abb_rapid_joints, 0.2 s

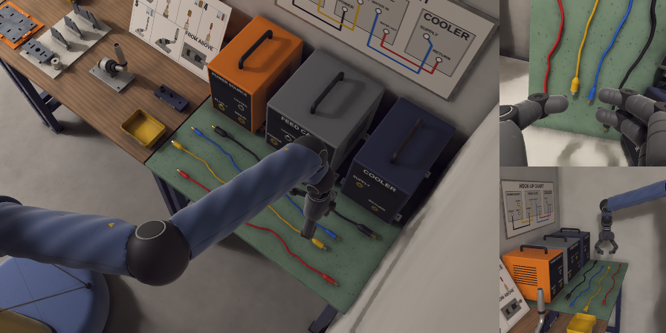R joints 7 111 -35 76 -68 21 85, 408 -1058 954, -2 -10 -99, 98 -20 0, 37, tips 0 -30 159, 15 29 160, -15 29 160. Torso joints 638. Base. Camera -109 -1013 2281, 43 13 -90, 28 -96 -1
MoveAbsJ [7.0,111.3,-35.1,75.5,-67.7,20.9,84.8], vmax, fine, tool0;
g_MoveTo 36.6;
Set_thumb [0.0,-30.5,158.7];
Set_index [15.2,28.7,160.3];
Set_middle [-15.2,28.7,160.3];
Set_torso [638.3];
Set_base [0.0,0.0,0.0];

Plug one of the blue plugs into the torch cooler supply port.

MoveAbsJ [6.2,109.2,-33.8,72.4,-67.0,20.4,86.2], vmax, fine, tool0;
g_MoveTo 61.8;
Set_thumb [0.0,-44.5,172.7];
Set_index [15.2,43.7,176.3];
Set_middle [-15.2,43.7,176.3];
